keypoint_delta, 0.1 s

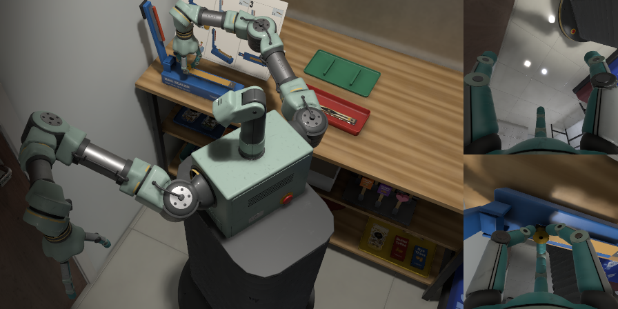R -152 1312 1373, 0 100 0, 79 0 -62, 21, tips 0 -18 147, 17 8 146, -15 10 147. L -366 1137 518, 0 100 0, 82 0 57, 142, tips 0 82 147, 71 -41 147, -71 -41 147. Camera 2187, 1 80 59, 100 -1 0

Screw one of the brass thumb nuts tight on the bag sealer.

R500499500525501499477501500t500516492i480491489m519486488 L500500500
